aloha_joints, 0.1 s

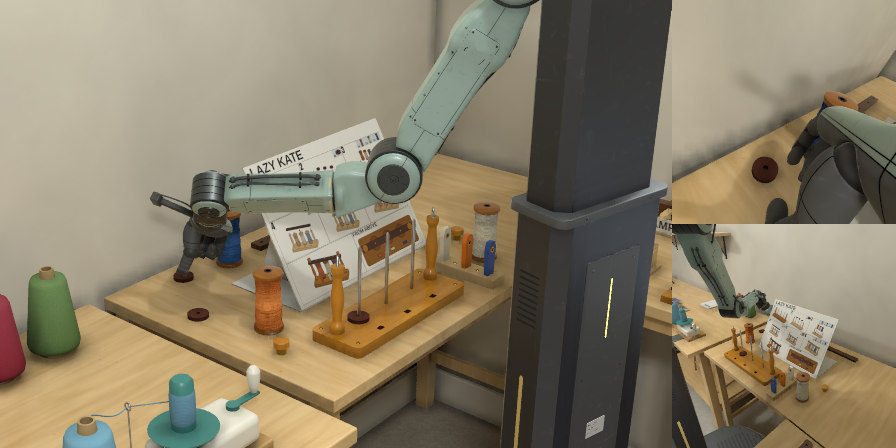R joints -47 22 64 -41 -76 109, 590 349 51, 25 20 -95, 65 -76 1, 29, tips 22 23 129, 22 90 130, 8 53 89, -14 48 79. Torso joints 751. Base. Camera -1205 1341 1013, 73 -56 -39, -60 -80 1
[-0.817, 0.385, 1.115, -0.710, -1.323, 1.901, 0.25, 0.022, 0.023, 0.129, 0.022, 0.090, 0.130, 0.008, 0.053, 0.089, -0.014, 0.048, 0.079, 0.751, 0.000, 0.000, 0.000]

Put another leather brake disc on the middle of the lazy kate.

[-0.773, 0.452, 0.955, -0.731, -1.228, 1.988, 0.25, 0.021, 0.023, 0.129, 0.021, 0.090, 0.130, 0.008, 0.053, 0.089, -0.014, 0.048, 0.079, 0.751, 0.000, 0.000, 0.000]
